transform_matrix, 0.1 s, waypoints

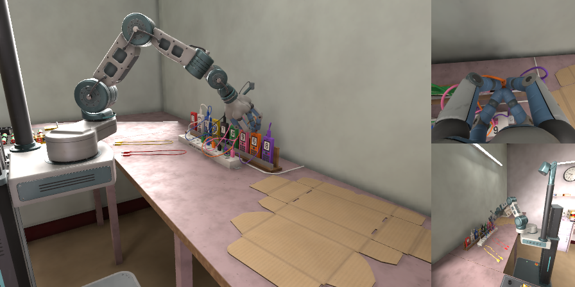R 687 -109 145, 63 -7 -77, -61 -66 -44, 4, tips 0 -15 154, 17 0 157, 0 8 152, -8 0 152. Base. Camera -42 -921 416, 54 79 -30, 83 -56 1
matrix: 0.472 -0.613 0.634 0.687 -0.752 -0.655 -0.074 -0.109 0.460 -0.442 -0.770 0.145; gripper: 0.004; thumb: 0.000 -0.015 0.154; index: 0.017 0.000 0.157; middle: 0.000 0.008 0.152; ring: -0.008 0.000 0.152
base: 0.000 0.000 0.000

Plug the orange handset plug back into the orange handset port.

matrix: 0.477 -0.619 0.624 0.685 -0.754 -0.653 -0.072 -0.108 0.452 -0.436 -0.778 0.147; gripper: 0.000; thumb: 0.000 0.016 0.131; index: -0.032 0.000 0.111; middle: 0.000 -0.030 0.115; ring: 0.030 0.000 0.115
base: 0.000 0.000 -0.001
